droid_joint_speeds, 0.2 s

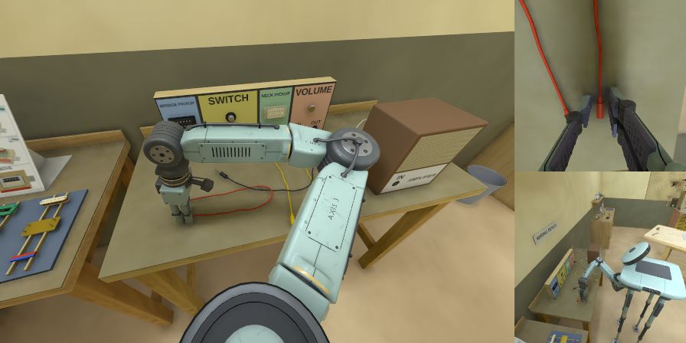R joints 39 99 -78 129 104 -86 2, 545 196 21, 0 12 -99, -100 0 0, 25. Torso joints 612. Base. Head -2 45. Camera 237 -3 484, 71 -2 -70, -3 -100 0

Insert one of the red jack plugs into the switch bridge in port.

[0.00, 0.00, 0.00, 0.00, 0.00, 0.00, 0.00, 1.00, 0.000, 0.000, 0.000, 0.00, 0.00, 0.00]
